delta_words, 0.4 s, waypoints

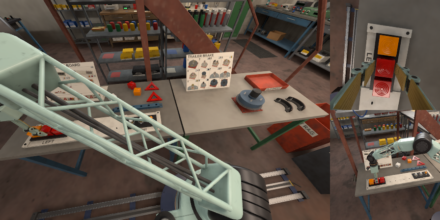R -745 597 347, -1 100 0, -15 0 99, 66. Base. Camera 675, 0 77 63, 100 0 0

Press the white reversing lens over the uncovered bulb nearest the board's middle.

R right 15 up 61 away 16 cw 2 B500500500
